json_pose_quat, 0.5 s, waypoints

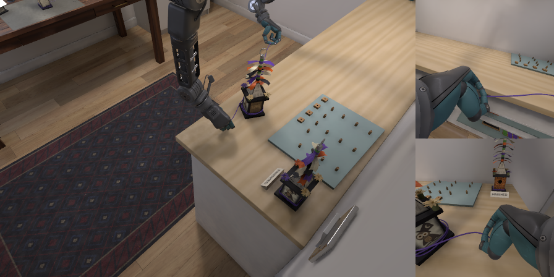R 177 -388 830, 7 52 -85, 98 -18 -4, 0, tips 18 39 106, 20 49 107, 7 45 63, -11 43 56. L -30 149 849, 40 -54 -74, -83 -56 -3, 0, tips 17 -39 106, 20 -48 107, 7 -45 63, -10 -43 56. Base. Camera 608 -936 1612, -44 44 -79, 70 72 1
{"right": {"position": [0.177, -0.388, 0.830], "rotation": [0.187, -0.744, -0.611, -0.198], "gripper": 0.000, "thumb": [0.018, 0.039, 0.106], "index": [0.020, 0.049, 0.107], "middle": [0.007, 0.045, 0.063], "ring": [-0.011, 0.043, 0.056]}, "left": {"position": [-0.030, 0.149, 0.849], "rotation": [0.154, 0.822, -0.442, 0.325], "gripper": 0.000, "thumb": [0.017, -0.039, 0.106], "index": [0.020, -0.048, 0.107], "middle": [0.007, -0.045, 0.063], "ring": [-0.010, -0.043, 0.056]}, "base": [0.000, 0.000, 0.000]}

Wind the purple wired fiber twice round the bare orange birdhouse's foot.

{"right": {"position": [0.167, -0.384, 0.837], "rotation": [0.191, -0.777, -0.553, -0.234], "thumb": [0.019, 0.047, 0.102], "index": [0.022, 0.041, 0.101]}, "left": {"position": [-0.015, 0.153, 0.865], "rotation": [0.187, 0.785, -0.475, 0.352], "thumb": [0.018, -0.048, 0.102], "index": [0.021, -0.041, 0.102]}}
